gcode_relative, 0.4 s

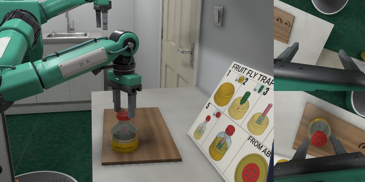R 350 -609 137, 0 -1 -100, -33 94 -1, 61. L 417 -82 349, 0 0 -100, 0 100 0, 110. Camera 108 -1362 461, 34 89 -31, 94 -35 0

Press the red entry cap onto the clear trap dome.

T1 G91 G1 X-13.9 Y25.1 Z56.3 A0.0 B0.0 C0.0 S109.9
